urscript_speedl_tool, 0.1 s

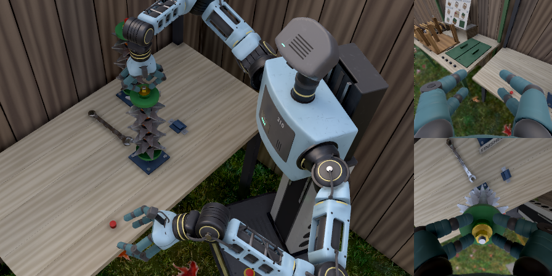R -141 1073 1022, 1 100 0, 95 -1 32, 27, tips 19 -21 109, 19 22 109, -19 21 109, -19 -21 109. L -127 1030 499, -86 50 9, 10 0 99, 54, tips 19 35 131, 19 -35 131, -19 -35 131, -19 35 131. Base. Camera 1429, 4 79 61, 100 -5 0

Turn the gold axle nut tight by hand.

speedl(in_tool([0.006, 0.004, -0.007, -0.02, -0.02, -0.09]), a=5) # right
rq_move(215) # right
set_thumb([0.000, 0.000, 0.000]) # right
set_index([0.000, 0.000, 0.000]) # right
set_middle([0.000, 0.000, 0.000]) # right
set_ring([0.000, 0.000, 0.000]) # right
speedl(in_tool([0.000, 0.000, 0.000, 0.00, 0.00, 0.00]), a=5) # left
rq_move(132) # left
set_thumb([0.000, 0.000, 0.000]) # left
set_index([0.000, 0.000, 0.000]) # left
set_middle([0.000, 0.000, 0.000]) # left
set_ring([0.000, 0.000, 0.000]) # left
set_base([0.000, 0.000, 0.00])
